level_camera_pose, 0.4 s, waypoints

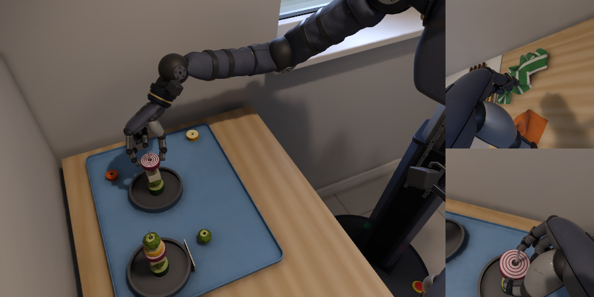R -180 646 567, 15 88 -45, -95 0 -32, 27, tips 15 16 124, 14 72 125, 6 44 67, -10 41 60, -21 40 54. L 240 496 138, 0 100 0, 67 0 75, 96, tips 15 12 123, 21 -106 124, 4 -106 125, -13 -107 122, -28 -104 102. Base. Camera 1642, 0 73 68, 100 0 0
R455662392515588455405500468027t500500500i500500500m500500500r500500500l500500500 L560624284500600500567500575096t500500500i500500500m500500500r500500500l500500500 B500500500

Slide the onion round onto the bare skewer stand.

R455668392515588455405500468012t500505499i501495499r500501500l500501500
